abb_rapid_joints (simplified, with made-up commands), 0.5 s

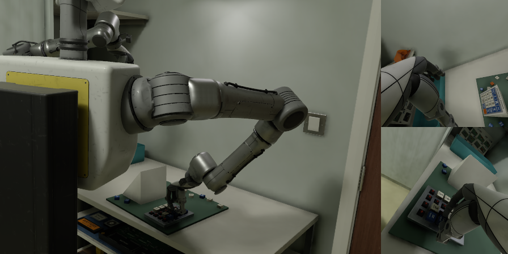R joints 75 56 -125 114 -15 -18 94, 482 -128 48, 0 0 -100, 49 87 0, 4, tips 17 37 122, 19 67 124, 7 48 70, -11 45 62. L joints 80 60 -46 128 71 -102 79, 591 159 493, 0 0 -100, -100 0 0, 104, tips 9 10 133, 25 -112 135, 6 -113 135, -11 -113 131. Torso joints 829. Base. Camera -667 -537 621, 93 30 -20, 32 -94 7
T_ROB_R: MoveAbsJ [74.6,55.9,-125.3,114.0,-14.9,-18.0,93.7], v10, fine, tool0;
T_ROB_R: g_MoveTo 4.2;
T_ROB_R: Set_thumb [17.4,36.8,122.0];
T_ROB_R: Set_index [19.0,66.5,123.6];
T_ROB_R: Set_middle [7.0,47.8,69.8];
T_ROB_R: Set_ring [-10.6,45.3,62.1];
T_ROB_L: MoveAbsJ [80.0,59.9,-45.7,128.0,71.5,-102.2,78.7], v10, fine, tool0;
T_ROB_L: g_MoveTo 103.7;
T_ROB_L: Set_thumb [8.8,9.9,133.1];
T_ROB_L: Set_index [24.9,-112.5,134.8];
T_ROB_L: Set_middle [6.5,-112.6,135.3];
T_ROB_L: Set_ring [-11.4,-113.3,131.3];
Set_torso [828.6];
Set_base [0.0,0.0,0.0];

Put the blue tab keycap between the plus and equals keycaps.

T_ROB_R: MoveAbsJ [73.4,55.6,-124.6,113.1,-15.2,-18.0,93.5], v20, fine, tool0;
T_ROB_R: g_MoveTo 4.4;
T_ROB_R: Set_thumb [17.4,35.9,122.0];
T_ROB_R: Set_index [18.9,67.6,123.8];
T_ROB_R: Set_middle [7.0,47.9,69.8];
T_ROB_R: Set_ring [-10.6,44.5,62.5];
